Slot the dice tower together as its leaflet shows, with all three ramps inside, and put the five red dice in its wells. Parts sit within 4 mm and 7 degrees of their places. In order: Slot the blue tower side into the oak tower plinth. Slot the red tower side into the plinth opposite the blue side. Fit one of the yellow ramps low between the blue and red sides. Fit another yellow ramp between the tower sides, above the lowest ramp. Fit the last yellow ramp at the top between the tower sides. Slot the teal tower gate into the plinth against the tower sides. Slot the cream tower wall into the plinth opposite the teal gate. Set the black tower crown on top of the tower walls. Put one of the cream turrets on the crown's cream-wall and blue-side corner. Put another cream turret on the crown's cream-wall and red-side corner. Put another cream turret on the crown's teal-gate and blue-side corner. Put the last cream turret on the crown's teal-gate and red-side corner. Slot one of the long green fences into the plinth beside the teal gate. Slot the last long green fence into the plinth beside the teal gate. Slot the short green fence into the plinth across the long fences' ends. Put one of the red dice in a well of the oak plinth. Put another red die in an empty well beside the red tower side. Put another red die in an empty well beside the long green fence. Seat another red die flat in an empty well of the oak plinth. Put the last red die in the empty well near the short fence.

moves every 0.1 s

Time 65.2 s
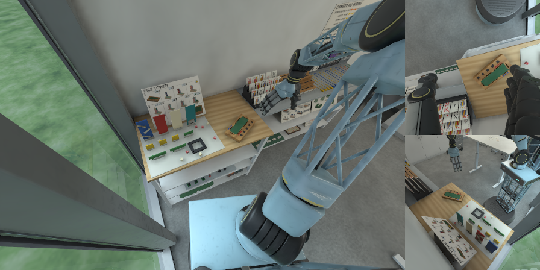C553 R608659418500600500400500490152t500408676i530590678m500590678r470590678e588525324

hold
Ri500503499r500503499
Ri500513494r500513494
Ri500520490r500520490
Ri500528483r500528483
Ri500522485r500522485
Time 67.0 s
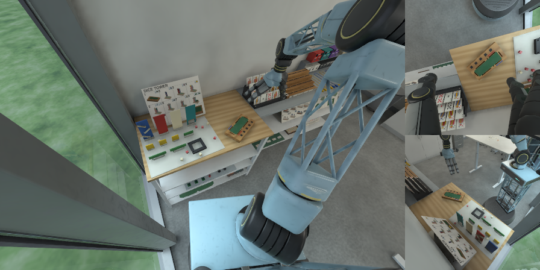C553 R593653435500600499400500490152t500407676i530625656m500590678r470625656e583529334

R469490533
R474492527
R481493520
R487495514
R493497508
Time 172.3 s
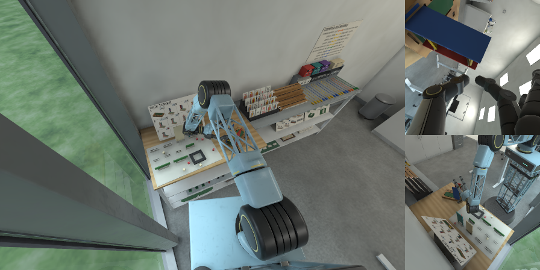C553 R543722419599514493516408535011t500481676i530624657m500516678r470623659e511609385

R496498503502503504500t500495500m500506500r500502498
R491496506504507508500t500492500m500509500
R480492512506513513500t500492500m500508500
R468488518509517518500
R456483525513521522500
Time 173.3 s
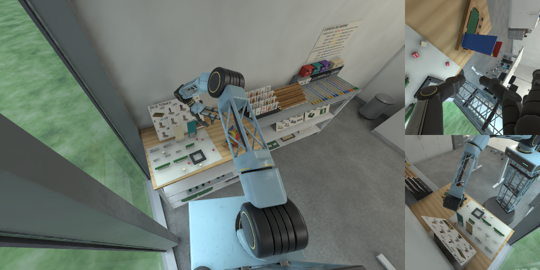C553 R508712437561571465566430474030t500472676i530625657m500526678r470625657e523596385

R450490523526526517500
R452496521527525514500e504474492
R456506517527524511500e498475491
R460512514527523509500e493476490
R470515510524520507500
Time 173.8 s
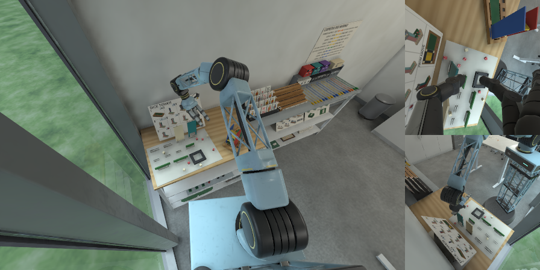C553 R485712447532593484555468423030t500472676i530625657m500526678r470625657e523585382

R478514507520516505500
R487511503515512503500
R493507501510507502500
R498504500505504501500
hold
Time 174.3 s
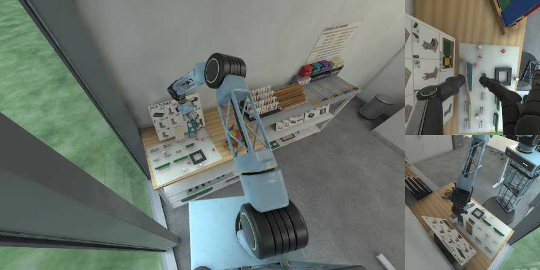C553 R478717450526596500540490409030t500472676i530625657m500526678r470625657e519580379

R500500500501500500500
R500500500
hold
hold
hold
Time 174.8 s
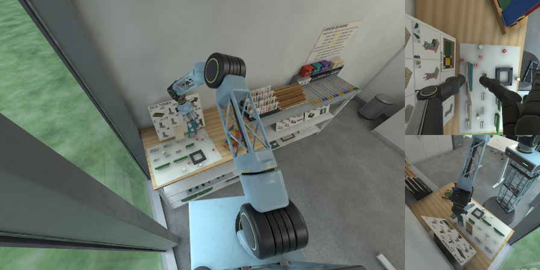C553 R477717450526596501540490409030t500472676i530625657m500526678r470625657e519580379

R500505500t500504500m500496500
R500510500t500505500m500495500
R500515500500500499500t500505500m500495500
R500516500t500505500m500495500
R500513499t500505500m500495500
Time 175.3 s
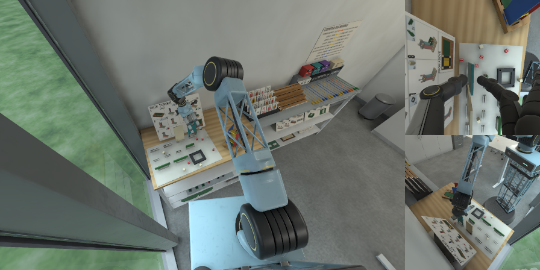C553 R478723450527596501540490409018t500478676i530625657m500520678r470625657e518584380

R500508499t500505500m500495500
Rt500505500m500495500
Rt500505500m500495500
R500500500t500505500m500495500
Rt500505500m500495500
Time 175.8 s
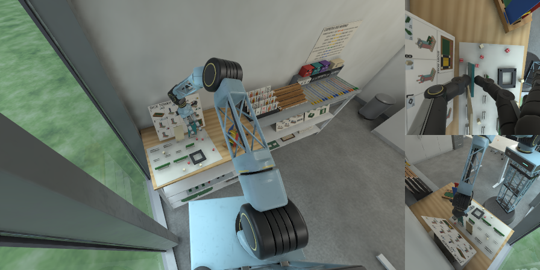C553 R477725450527596501540490409005t500485676i530625657m500513678r470625657e517585380

Rt500505500m500495500
Rt500505498i500499501m500492496r500499501
Rt500515492i500494505m500475486r500494505
Rt500525486i500493506m500461475r500493506
Rt500528484i500492506m500458472r500493506
Ri500492506m500458472r500492506
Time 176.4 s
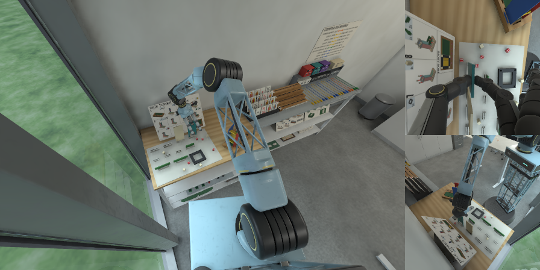C553 R477725450527596501540490409000t500488675i530618662m500510677r470619662e517585380

R500498500i500492506r500492506
R500495500i500492505r500492506
R501489500i500492505r500492505
R501484500i500492505r500492505
R500482500i500492505
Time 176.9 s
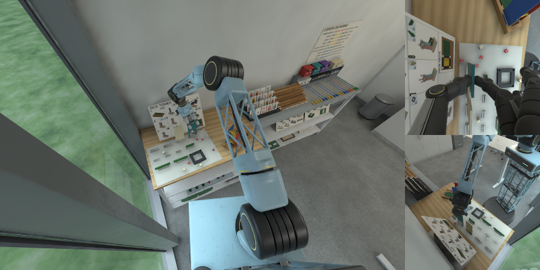C553 R478721450527596501540490409000t500488675i530606670m500510677r470606671e518583379

R500483500i500492505r500494503
R500489500i500492504
R500493500r500496502
Rr500495502
Ri500498501
